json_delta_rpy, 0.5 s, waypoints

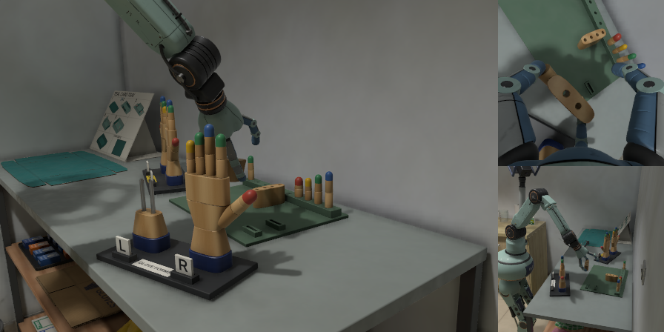R 587 -94 173, 52 28 -81, 48 -88 1, 109, tips 0 -66 146, 51 30 147, -53 32 146. Base. Camera 24 -882 372, 59 78 -22, 79 -61 -3

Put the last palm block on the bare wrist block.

{"arm": {"position": {"x": -186.3, "y": 27.7, "z": 39.4}, "rotation": {"roll": 1.0, "pitch": -0.2, "yaw": 12.5}, "grip": 0.74, "thumb": {"thumb_x": 0.0, "thumb_y": 2.6, "thumb_z": 0.8}, "index": {"index_x": 0.4, "index_y": 0.1, "index_z": 0.0}, "middle": {"middle_x": 2.0, "middle_y": -3.3, "middle_z": 0.8}}, "base": {"forward": -0.1, "left": 0.0, "turn_left": 0.0}}
